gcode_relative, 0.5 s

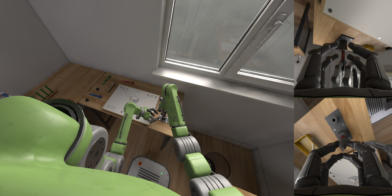R 508 44 106, -1 0 -100, -89 46 1, 11, tips 18 -13 145, 18 13 145, -18 5 142, -18 -4 142. L 458 93 75, 36 -61 -71, 86 51 0, 24, tips 18 20 147, 18 -20 147, -18 -20 147, -18 20 147. Base. Camera 101 28 810, 55 21 -81, 36 -93 0

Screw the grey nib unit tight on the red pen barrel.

T1 G91 G1 X8.0 Y-14.9 Z-0.7 A-0.2 B0.1 C-54.6 S0.0
T2 G91 G1 X0.0 Y0.0 Z0.0 A0.0 B0.0 C0.0 S23.9
